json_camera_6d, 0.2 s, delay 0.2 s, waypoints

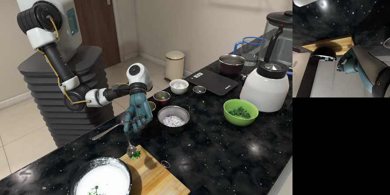R -57 102 582, -26 47 -84, 36 86 37, 0, tips 16 41 124, 17 52 125, 6 45 63, -10 43 55, -22 41 51. Camera 544, -5 -81 -58
{"arm": {"position": [-0.057, 0.102, 0.582], "rotation": [-0.894, 0.205, 0.398, 0.361, 0.857, 0.369], "gripper": 0.000, "thumb": [0.016, 0.041, 0.124], "index": [0.017, 0.052, 0.125], "middle": [0.006, 0.045, 0.063], "ring": [-0.010, 0.043, 0.055], "little": [-0.022, 0.041, 0.051]}}

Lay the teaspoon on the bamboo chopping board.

{"arm": {"position": [-0.107, 0.143, 0.556], "rotation": [-0.654, 0.242, 0.716, 0.551, 0.802, 0.232], "gripper": 0.000, "thumb": [0.020, 0.062, 0.115], "index": [0.021, 0.030, 0.115], "middle": [0.006, 0.045, 0.063], "ring": [-0.010, 0.043, 0.056], "little": [-0.021, 0.041, 0.051]}}
